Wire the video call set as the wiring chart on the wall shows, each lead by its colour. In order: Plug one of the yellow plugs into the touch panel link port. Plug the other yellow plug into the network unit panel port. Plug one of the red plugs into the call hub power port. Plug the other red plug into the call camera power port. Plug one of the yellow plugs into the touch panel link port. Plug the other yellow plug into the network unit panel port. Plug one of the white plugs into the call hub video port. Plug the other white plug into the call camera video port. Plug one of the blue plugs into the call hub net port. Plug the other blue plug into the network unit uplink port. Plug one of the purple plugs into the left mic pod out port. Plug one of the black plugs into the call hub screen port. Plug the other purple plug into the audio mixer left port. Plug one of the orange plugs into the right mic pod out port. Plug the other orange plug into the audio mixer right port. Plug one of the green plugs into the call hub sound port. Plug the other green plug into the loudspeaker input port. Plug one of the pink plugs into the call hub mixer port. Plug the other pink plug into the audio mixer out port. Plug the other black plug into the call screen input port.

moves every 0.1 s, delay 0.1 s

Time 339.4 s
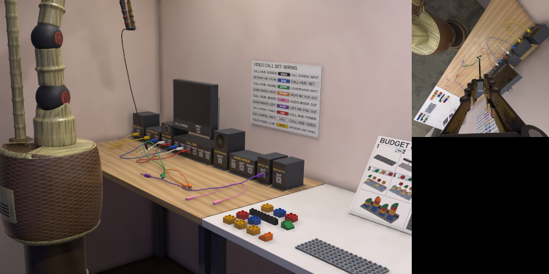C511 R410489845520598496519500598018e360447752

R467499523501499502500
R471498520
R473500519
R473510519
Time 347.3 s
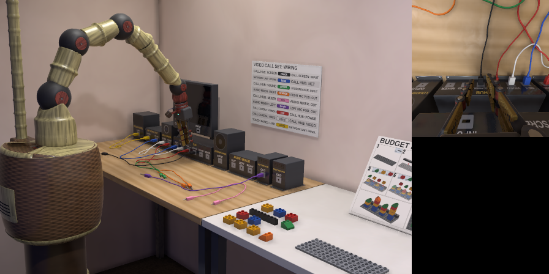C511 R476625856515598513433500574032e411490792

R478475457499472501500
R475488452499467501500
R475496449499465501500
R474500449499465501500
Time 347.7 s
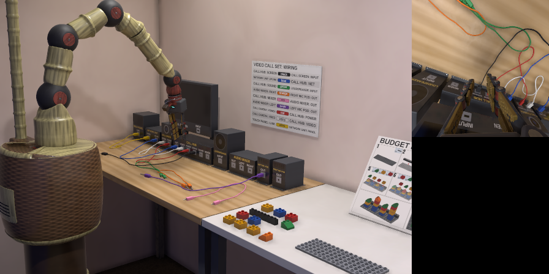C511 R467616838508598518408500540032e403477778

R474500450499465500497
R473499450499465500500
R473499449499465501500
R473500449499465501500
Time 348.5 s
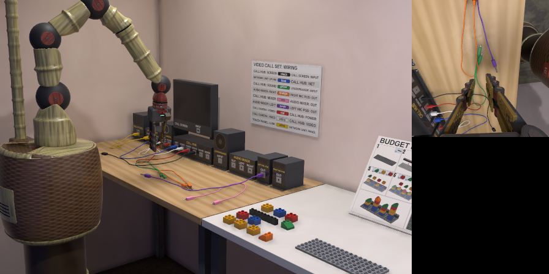C511 R445620796489598516419501441029e393470757

R485536475499482501500
R490530483499488500500
R493520489499492499500
R496510493
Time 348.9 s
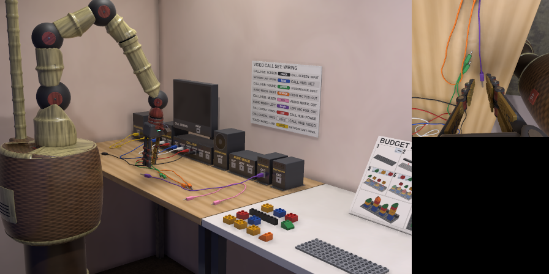C511 R440634786485598513436500423029e400476756

R498504497
R499500499500500500500
hold
hold
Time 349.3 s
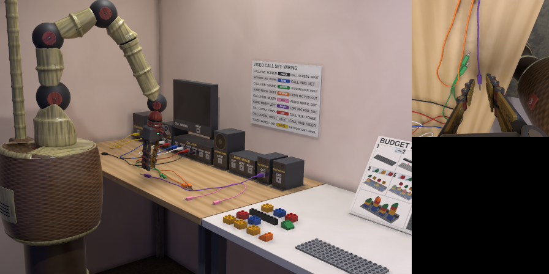C511 R439636785485598512437500422029e401478756

hold
hold
hold
R499499500
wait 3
R498511502500499500493
R497524505
R496525504
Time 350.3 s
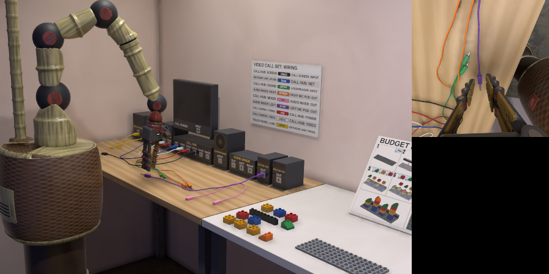C511 R439638786485598512438500422029e402479757

R499517501500500499500
R499508499
R499502499500500499472
hold
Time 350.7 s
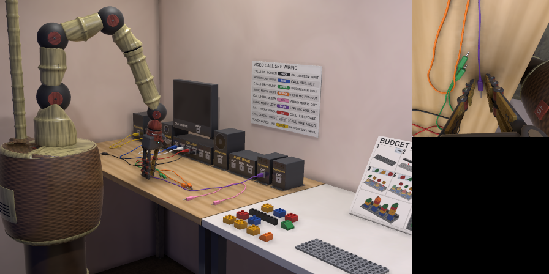C511 R438646786485598511438499421023e406484760

R500501501
hold
hold
hold
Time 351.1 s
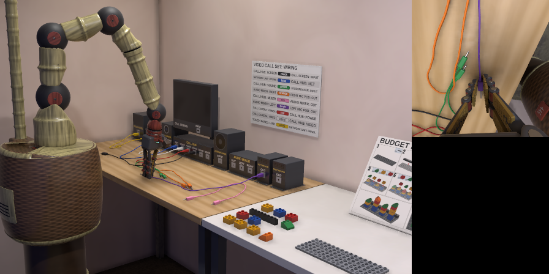C511 R438646786485598511438499421013e407484760

R500498500
R500485500
R501469499500502500500e481483491
R509455497500507500500e477478487
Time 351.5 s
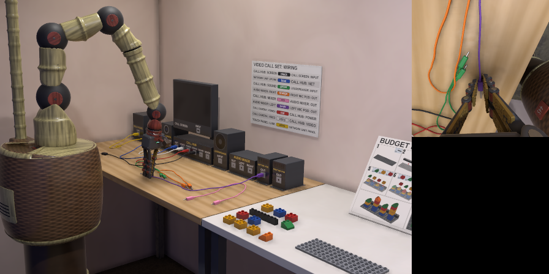C511 R439644787485598511438500421013e405483759

R518449494500512501500
R530446492500517501500
R536447491500521501500
R538446490500523500500
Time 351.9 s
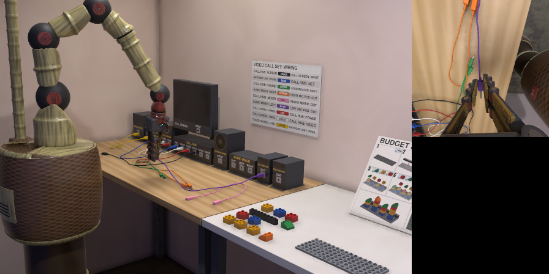C511 R446624785488598514426500433013e396473753

R537446490500523500500
R536446490500522500500
R537446489500523500500
R539452484500523500500
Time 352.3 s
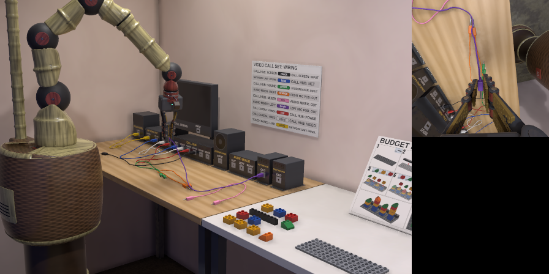C511 R463601781493598518408500462013e391465748

R540460479500523500500
R537472474500521500500
R531483473499518500500
R523492477499513500500
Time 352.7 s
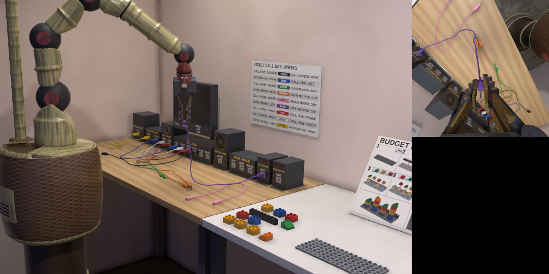C511 R480584773499598519400500494013e392462744

R517497481500510500500
R517501481500510499500
R520505481499513499500
R526515485499518499500
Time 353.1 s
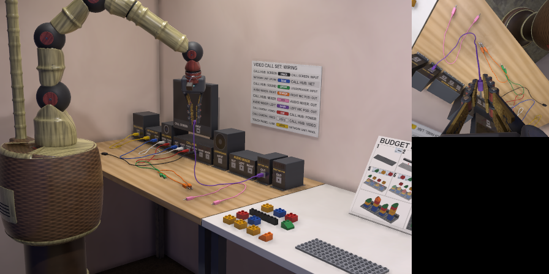C511 R490583764502598519401499513013e397464742

R530528492500522499500
R528542506500524499500
R524551519500524499500
R520555526500523499500
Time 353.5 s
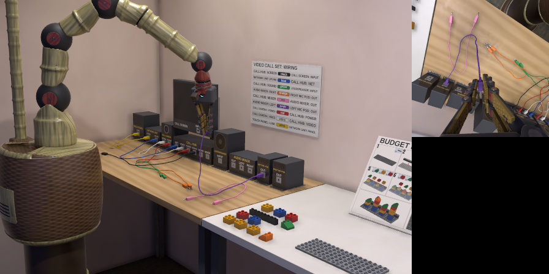C511 R504598762508598517411499547013e413474743

R518554528500523498500
R518553526500521498500
R518551525500518498500
R519547523501512499500
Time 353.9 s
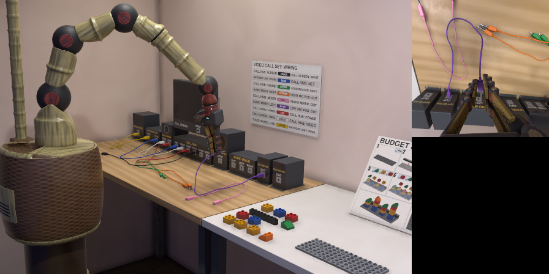C511 R512619772512598513429500570013e424484749

R518539520501506499500
R517526516
R514514513
R511505511
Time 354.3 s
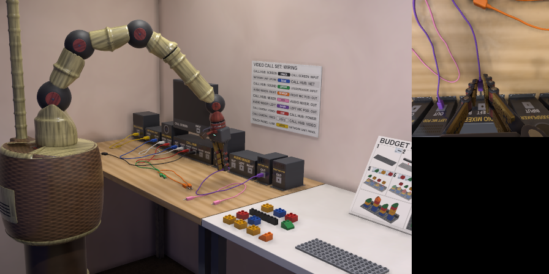C511 R521638781514598511438500578013e436499756

R509500509500500499500
R505498506
R502498503
hold
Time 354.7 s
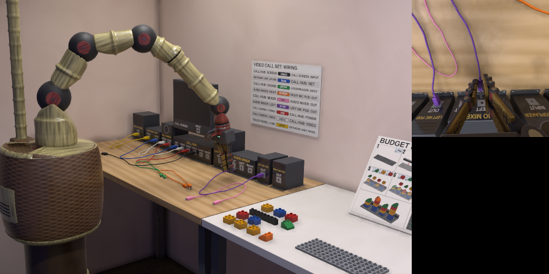C511 R525639784514598511438500578013e438501758

hold
hold
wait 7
R504496506499501502500
R509495511498501503500
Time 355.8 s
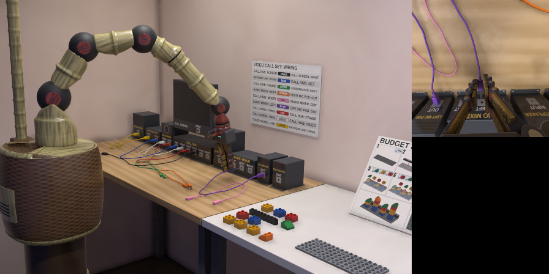C511 R525639785515598511438500578013e438501758

R511497512498500503500
R508499509
R503498504
hold
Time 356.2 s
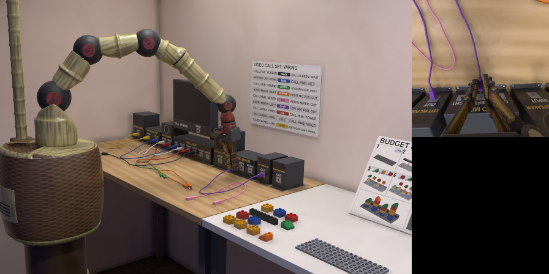C511 R530638789511599509438500579013e441505761

hold
R502497503
R506497506
R508498508
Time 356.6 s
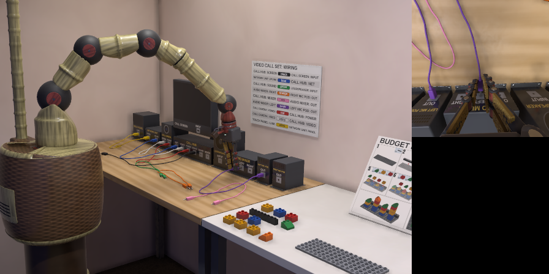C511 R530638789511599509438500579013e442506761

R510498509501500498500
R511498509
R512497510
R510497509
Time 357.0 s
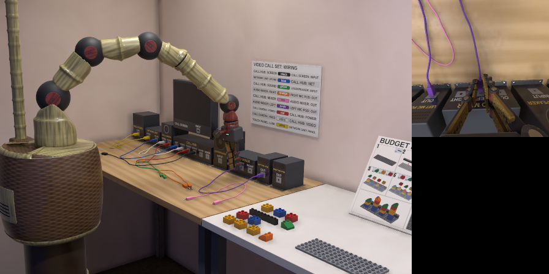C511 R532638791510599508438500579013e444509762

R505497505
R500497501
R497497499
R496497499
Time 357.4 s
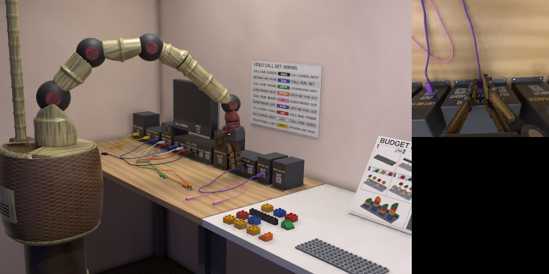C511 R534639793511599509438500579013e444509763

R496496499
hold
hold
R497496500
